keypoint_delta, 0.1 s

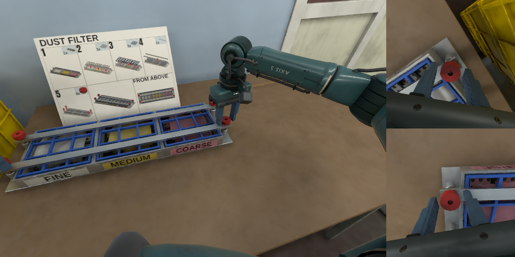R 103 381 454, 0 100 0, -89 0 -46, 42. L -483 381 286, 1 100 1, -86 0 52, 42. Base. Head -17 43. Camera 457, 0 68 73, 100 0 0

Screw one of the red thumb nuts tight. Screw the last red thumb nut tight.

R500500500479500489521500511 L500500500520500487479500512 B500500500
